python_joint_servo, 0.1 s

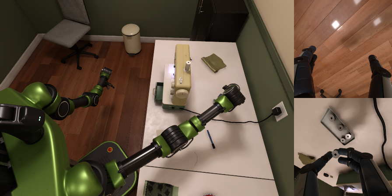R joints 8 76 35 26 -63 166, 892 -252 853, 19 26 -95, -96 -14 -23, 12, tips 0 -33 146, 12 -3 138, -12 -6 136. L joints 41 33 51 -27 -113 -45, 442 593 415, 0 0 -100, -100 0 0, 126, tips 0 75 145, 12 -74 147, -12 -74 147. Torso joints 270. Camera 239 -391 1690, 30 44 -85, 78 -63 -4
right.servo_j([0.141, 1.331, 0.619, 0.451, -1.098, 2.897])
right.gripper.move(0.012)
right.move_thumb(0.000, -0.033, 0.146)
right.move_index(0.012, -0.003, 0.138)
right.move_middle(-0.012, -0.006, 0.136)
left.servo_j([0.713, 0.568, 0.887, -0.473, -1.976, -0.785])
left.gripper.move(0.126)
left.move_thumb(0.000, 0.075, 0.145)
left.move_index(0.012, -0.074, 0.147)
left.move_middle(-0.012, -0.074, 0.147)
torso.move(0.270)

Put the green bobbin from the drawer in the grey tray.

right.servo_j([0.140, 1.330, 0.626, 0.449, -1.103, 2.900])
right.gripper.move(0.000)
right.move_thumb(0.000, -0.026, 0.145)
right.move_index(0.012, -0.011, 0.133)
left.servo_j([0.713, 0.566, 0.895, -0.474, -1.981, -0.788])
torso.move(0.260)
